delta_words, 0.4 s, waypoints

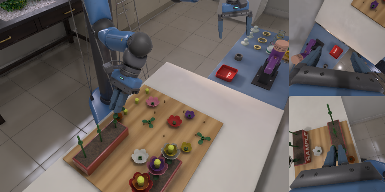R -95 547 490, -37 82 -43, -76 0 65, 13. L 374 458 824, 18 95 -25, -96 23 19, 94. Base. Camera 711, 0 71 71, 100 0 0

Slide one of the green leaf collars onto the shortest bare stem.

R left 16 down 5 near 1 cw 2 close 3 L right 0 B500500500
